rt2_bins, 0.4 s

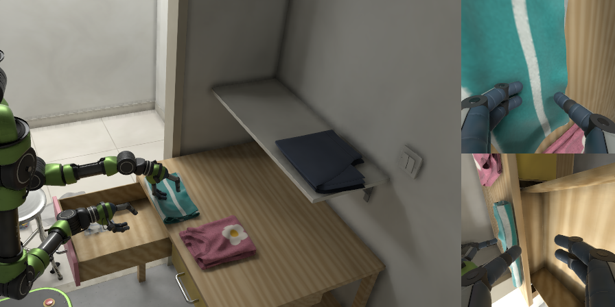R 474 -7 769, 82 4 -57, -57 -3 -82, 47, tips 0 -33 146, 12 32 147, -12 32 147. L 672 63 789, 49 -14 -86, 81 -30 51, 44, tips 0 31 145, 12 -30 147, -12 -30 146. Base. Camera 53 -1356 2104, 43 69 -58, 88 -46 10

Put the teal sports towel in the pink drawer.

0 128 128 128 128 128 128 159 128 128 128 128 128 128 128 128 128 113 128 128 128 132 125 157 128 128 128 128 128 128 128 128 129 128 128 128
